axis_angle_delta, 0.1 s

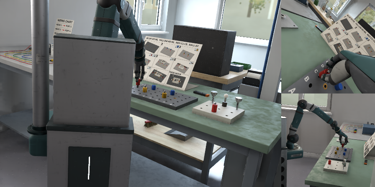R 529 -197 916, 0 0 -100, 91 -41 0, 14, tips 16 32 124, 22 62 125, 4 61 125. Base. Camera -976 -55 1272, 96 -10 -28, -8 -99 9

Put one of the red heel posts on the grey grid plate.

position: -0.1 0.0 -0.6; rotation: 0.79 -0.19 0.59 0.2; gripper: 0.0; thumb: 0.1 1.5 -0.5; index: -0.1 -1.0 -0.3; middle: 0.0 -0.6 -0.2
base: 0.0 0.0 0.0
